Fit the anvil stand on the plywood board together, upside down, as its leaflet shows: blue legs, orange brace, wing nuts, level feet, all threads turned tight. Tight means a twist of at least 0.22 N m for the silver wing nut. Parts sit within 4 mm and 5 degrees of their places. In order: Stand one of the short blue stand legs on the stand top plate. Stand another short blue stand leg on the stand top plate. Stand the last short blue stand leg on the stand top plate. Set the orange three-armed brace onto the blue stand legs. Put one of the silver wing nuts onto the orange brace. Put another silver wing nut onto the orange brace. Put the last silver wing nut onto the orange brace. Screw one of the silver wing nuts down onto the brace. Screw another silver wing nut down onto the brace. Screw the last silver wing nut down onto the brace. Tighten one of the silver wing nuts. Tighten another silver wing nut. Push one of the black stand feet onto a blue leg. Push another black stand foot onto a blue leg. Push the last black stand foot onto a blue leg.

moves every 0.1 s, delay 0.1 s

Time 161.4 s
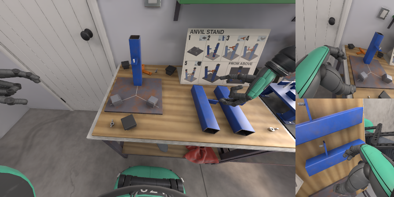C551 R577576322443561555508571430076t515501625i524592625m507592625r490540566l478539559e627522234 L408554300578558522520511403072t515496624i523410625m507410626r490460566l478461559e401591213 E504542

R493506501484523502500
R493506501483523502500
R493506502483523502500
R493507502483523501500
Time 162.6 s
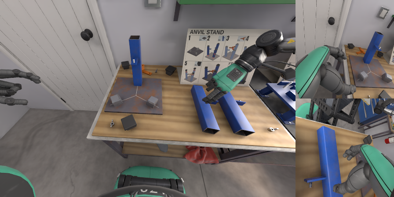C551 R570586324492597523421508439076t515501625i524592625m507592625r490540566l478539559e615509258 L408554300578558522519511403072t515496624i523410625m507410626r490460566l478461559e401591213 E504542

R497504504483522498500
R497505504482522498500
R498504505482522497500
R498504506483522496500e492504513
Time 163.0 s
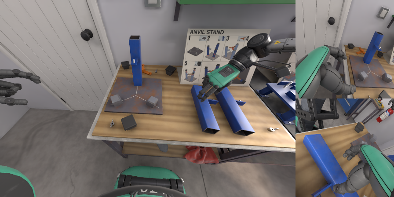C551 R568588325499600497405498467076t515501625i524592625m507592625r490540566l478539559e609509265 L408554300578558522519511403072t515496624i523410625m507410626r490460566l478461559e401591213 E504542

R499504506484521497500e492503511
R499504506486519497500e492502510
R500503505489515497500
R500501503492511498500
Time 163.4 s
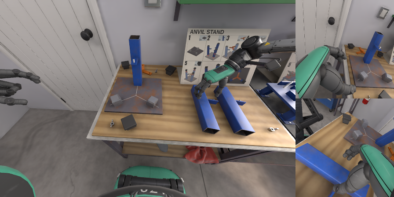C551 R568589326499597477400498495076t515501625i524592625m507592625r490540566l478539559e606510268 L408554300578558522519511402072t515496624i523410625m507410626r490460566l478461559e401591213 E504542

R500500501496506499500
R500500500499502500500
hold
hold
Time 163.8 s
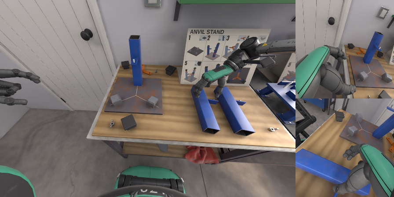C551 R568590327498595469400500506076t515501625i524592625m507592625r490540566l478539559e605510270 L408554300578558522519511402072t515496624i523410625m507410626r490460566l478461559e401591213 E504542

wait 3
L500501501
hold
hold
R500500500t500499500i500499500m500499500
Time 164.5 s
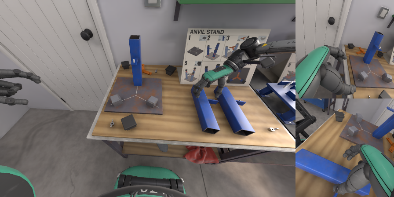C551 R568590327498595469400500505076t515501625i524592625m507592625r490540566l478539559e605510270 L408555300578558522519511402072t515496624i523410625m507410626r490460566l478461559e401591213 E504542

R500504498t500501500i500498500
R500510496t500506501i500495501m500496500r500500499
R499519493t500503500i500498500m500498500r500500501
R499526492t500506500i500495500m500496500r500500499
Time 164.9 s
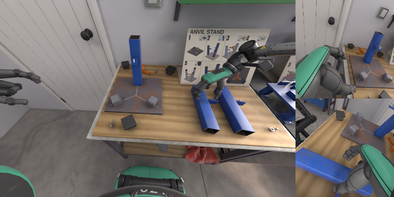C551 R567594325498595469400500505069t515505625i524589626m506589625r490540565l478539559e606511270 L408555300578558522519511402072t515496624i523410625m507410626r490460566l478461559e401591213 E504542

R499527491t500497499i500500499m500499500r500500501
R499524491t500499500i500499500
R499517493t500504500i500497500m500496500r500500499
R500511496t500501500i500500501m500499500r500501500
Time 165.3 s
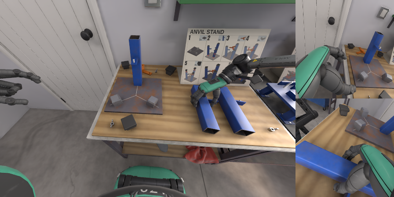C551 R567603323497596471400499506067t515505625i524587625m506587625r490539565l478539559e607515270 L408555300578558522519511403072t515496624i523410625m507410626r490460566l478461559e401591213 E504542

R501511496t500506500i500495500m500494500r500501501
Rt500509500i500491500m500490500
R502511496t500510500i500489500m500488500
Rt500510500i500488500m500488500
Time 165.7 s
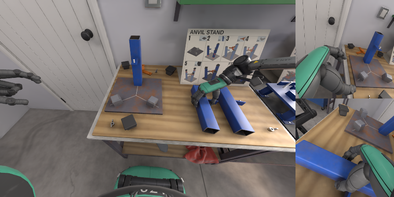C551 R567603323496596472400498506052t515512625i524579625m506579625r490540565l478539559e608515270 L408555300578558522519511403072t515496624i523410625m507410626r490460566l478461559e401591214 E504542

Rt500500499i500488500m500491500
Rt501512498i499494499m500494498r500501500
Rt502527494i498487497m499487495r500501498l501501498
Rt503540488i498482494m499482492r500500497
R502508496m499482493r500500497l501501497
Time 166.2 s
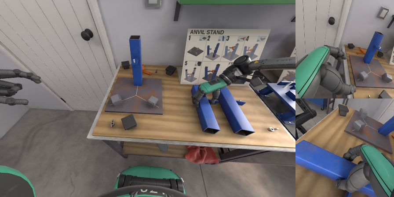C551 R567603323496596473400497506045t515515624i523574626m506574625r490540563l479539558e608515270 L408555300578558522519511403072t515496624i523410625m507410626r490460566l478461559e402591214 E504542

R502504496t504542487i498479495m499480493r500500497
R502496496l500500498
R502485496i498479495r500500497l500500498
R501474498498500500500
